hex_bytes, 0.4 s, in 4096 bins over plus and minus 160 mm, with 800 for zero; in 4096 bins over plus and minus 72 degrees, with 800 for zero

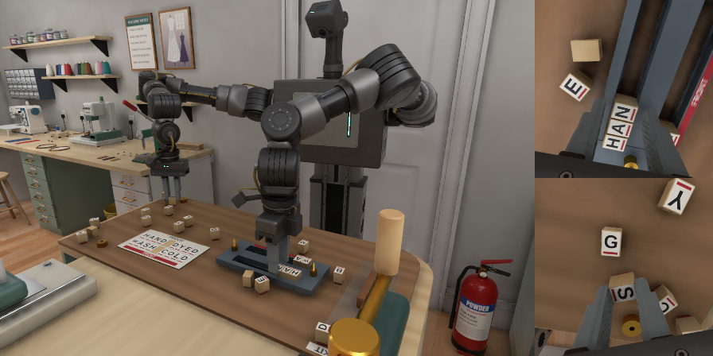R -314 374 1002, 0 100 0, -99 0 12, 23. L 17 376 603, -1 100 4, 49 -3 87, 36. Base. Camera 433, -1 30 95, 100 2 0

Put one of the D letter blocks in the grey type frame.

A1354C69D7EA81C6FDD2A735759787821808479AB5800800800
